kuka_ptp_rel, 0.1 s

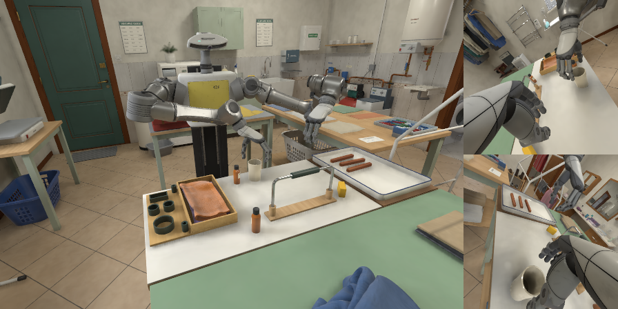R joints 87 30 -89 121 48 -55 64, 487 153 910, 1 0 -100, 50 87 0, 85, tips 10 0 134, 25 102 135, 7 102 135, -11 102 131. L joints 25 64 4 118 92 -90 -14, 549 382 993, 0 0 -100, -58 82 0, 26, tips 15 -30 134, 24 -72 136, 7 -72 135, -11 -73 131. Torso joints 660. Base. Camera 1399 -105 1344, -90 15 -41, 18 98 -3

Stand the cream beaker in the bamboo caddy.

R: PTP_REL {A1 -0.50, A2 -0.18, A3 -0.22, A4 -0.29, A5 -0.29, A6 0.22, A7 -0.10}
R: GRIP(84.6)
R: SET_thumb({thumb_x 0.9, thumb_y 2.3, thumb_z -0.3})
R: SET_index({index_x 0.4, index_y -1.4, index_z 0.1})
R: SET_ring({ring_x 0.0, ring_y -1.6, ring_z -0.5})
L: GRIP(25.9)
